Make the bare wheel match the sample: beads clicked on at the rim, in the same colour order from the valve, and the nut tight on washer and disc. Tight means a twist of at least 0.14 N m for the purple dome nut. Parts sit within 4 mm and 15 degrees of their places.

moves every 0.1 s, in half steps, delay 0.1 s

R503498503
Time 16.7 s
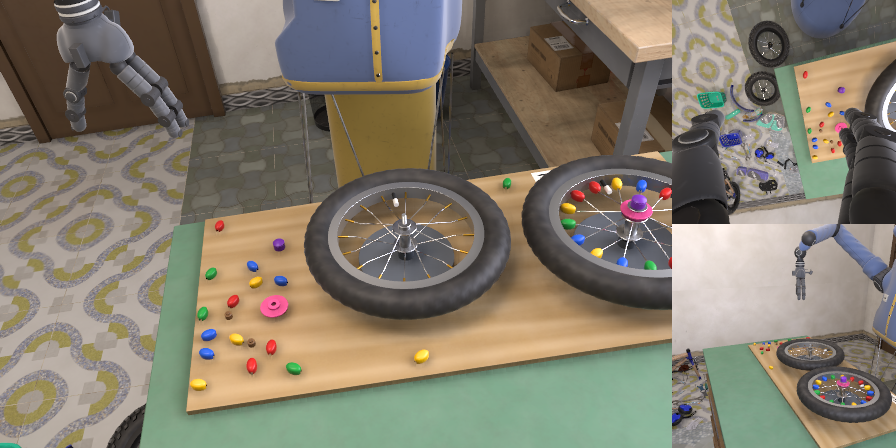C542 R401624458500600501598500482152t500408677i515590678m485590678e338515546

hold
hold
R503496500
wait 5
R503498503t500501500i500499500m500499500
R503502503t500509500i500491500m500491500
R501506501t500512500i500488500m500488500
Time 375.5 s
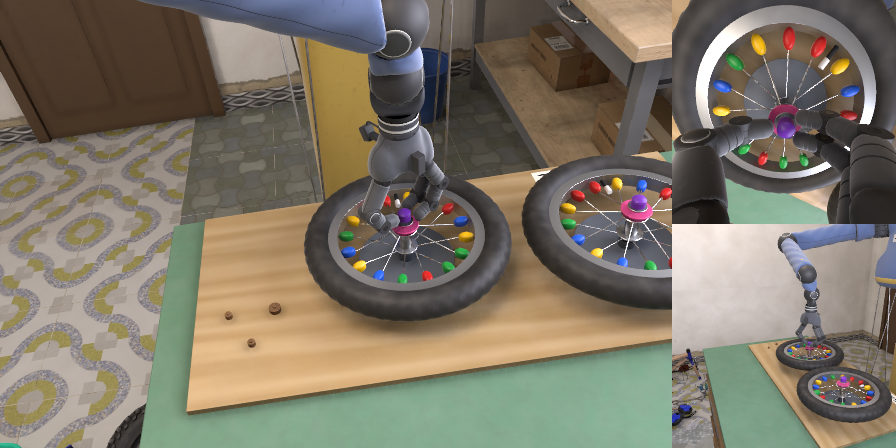C542 R511670436500600500574500568023t500476658i515522660m485522660e411543436

R503496500500400500500e507472493
R504496502500400500500
R504498502500402500500
R504498504500406500500e503490497
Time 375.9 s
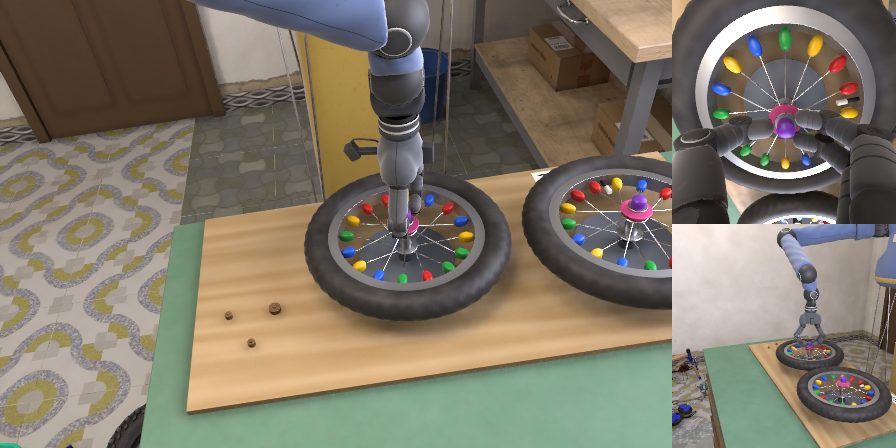C542 R511670436500600500509500600023t500476658i515522660m485522660e414537434

R504498504500408500500
R503496503499406501500
R503496503497402500500
R504496504500398500500
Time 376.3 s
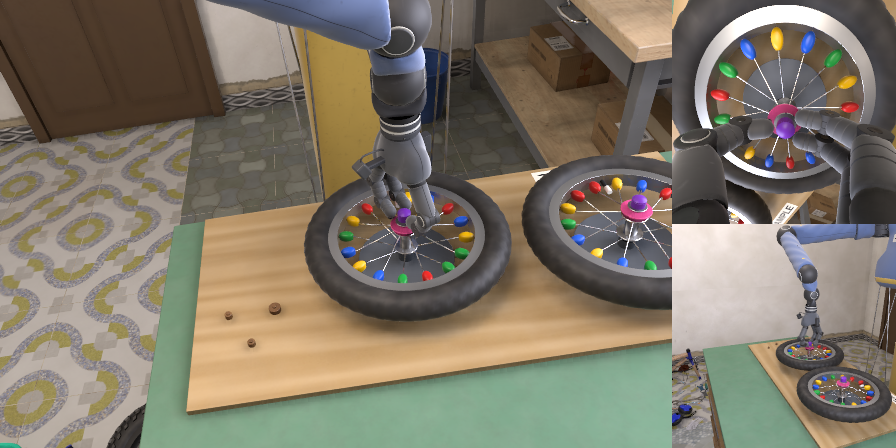C542 R512670436500600500444500583023t500476658i515522660m485522660e416533433

R503498506500398500500
R504496504500400500500e516468494
R503498506500400500500
R501496504500398500500
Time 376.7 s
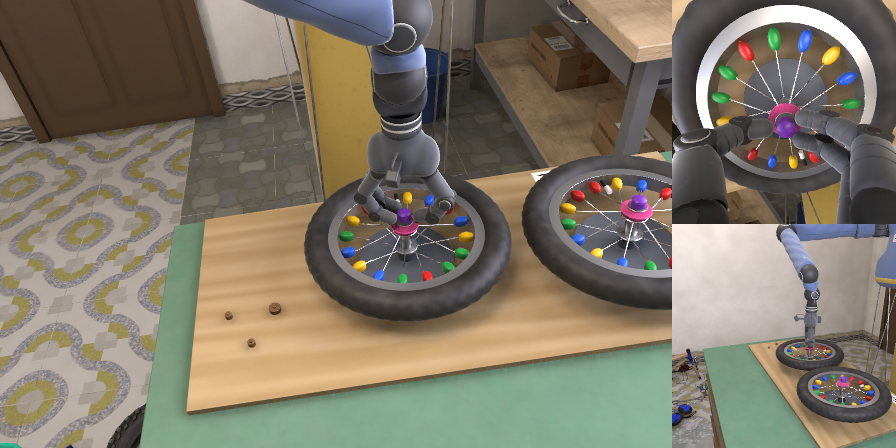C542 R512670436500600500405500532023t500476658i515522660m485522660e419528432

R500498506500398500500
R500498506500398500500e517468495
R501496504500398500500
R501496504500400500500t500501500
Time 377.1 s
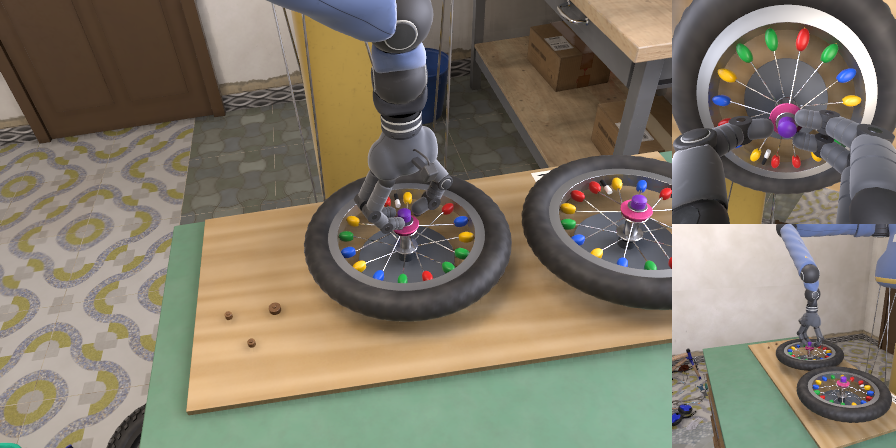C542 R512670437500600500413500451023t500476658i515522660m485522660e423521431

R500496503500400500500t500503499i500498499m500498499
R498498504500408500500t500505500i500495500m500495500e521470497
R500496503500442500500
Rt500503501i500496501m500495501
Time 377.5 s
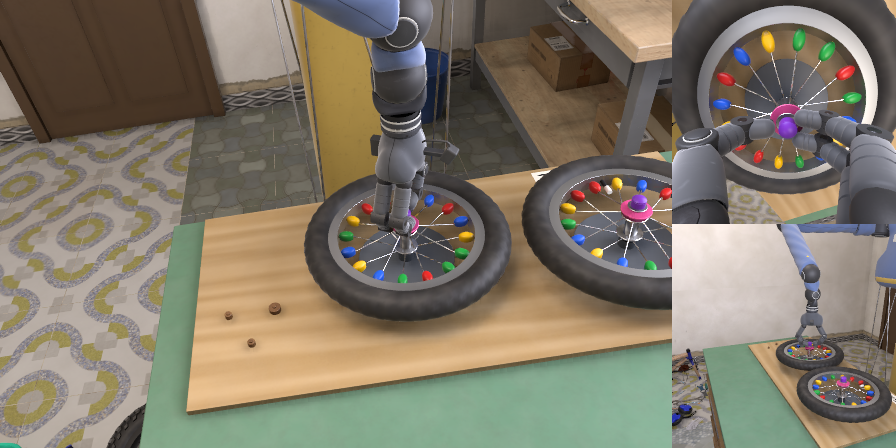C542 R512670438500600500466500406019t500479658i515520660m485520660e428514430

Rt500503501i500495500m500501500
R501498501i500501500m500501500
Rt500501500i500501499
Rt500500499i500498499m500497499
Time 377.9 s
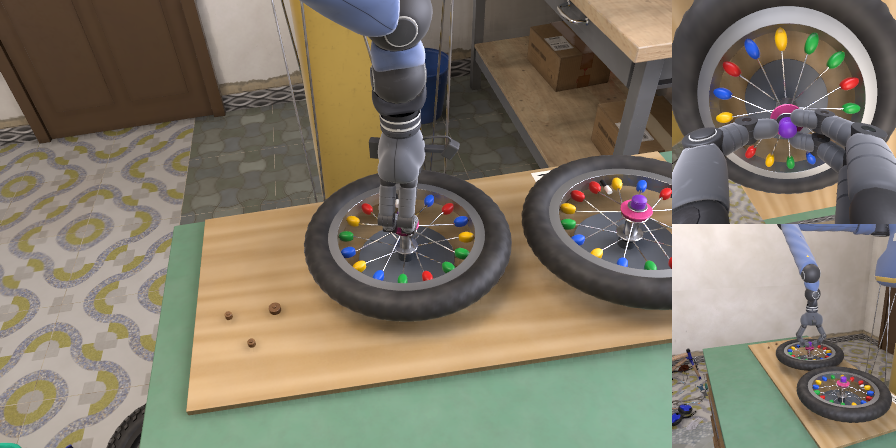C542 R512670437500600501475501403013t500483659i515518660m485519660e429513430

Rt500502497i500495498m500495498
R501498501499510499500m500495498
R501498501500544500500t500502499i500497499m500497499
R503496503500580500500
R503496503500598500500
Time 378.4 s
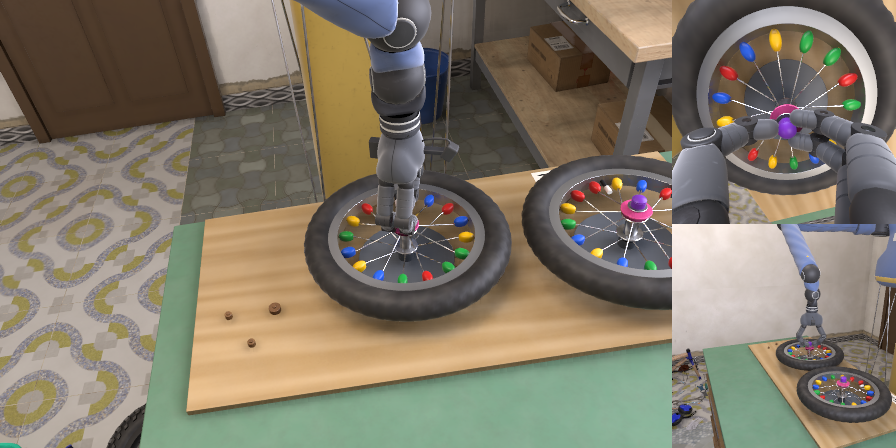C542 R512670437500600501462501407011t500483658i515516660m485516660e427515430

R501496501500602500500t500503499i500497499m500497499e477532505
R501498501500602500500t500503498
R503496500499602501500
R501496501500602500500i500497499
